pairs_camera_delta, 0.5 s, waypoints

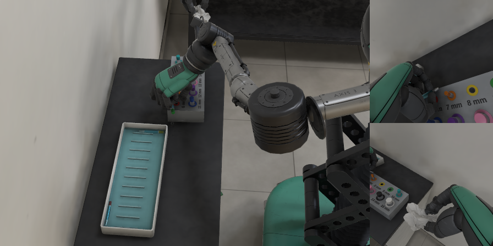R 30 -305 1389, 4 89 45, -99 9 -9, 8, tips 10 29 125, 24 52 126, 9 52 128, -10 43 56, -22 42 51. L -36 -48 1263, 1 68 73, 98 -17 14, 0, tips 17 -36 106, 19 -55 108, 7 -43 68, -10 -41 60, -22 -40 55. Base. Camera 960, 0 -66 -75

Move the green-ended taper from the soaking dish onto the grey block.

R: position x=+0 y=+0 z=+0 grip=-8 thumb thumb_x=+6 thumb_y=+20 thumb_z=-5 index index_x=-2 index_y=-8 index_z=-3 middle middle_x=-3 middle_y=-12 middle_z=-6 ring ring_x=+0 ring_y=+0 ring_z=-1 little little_x=+0 little_y=+0 little_z=+0 | L: position x=+0 y=+1 z=+2 thumb thumb_x=+0 thumb_y=-2 thumb_z=-1 index index_x=+0 index_y=+3 index_z=-2 middle middle_x=+0 middle_y=+0 middle_z=+0 ring ring_x=+0 ring_y=+0 ring_z=+0 little little_x=+0 little_y=+0 little_z=+0 | base forward=+0 left=+0 turn_left=+0.0
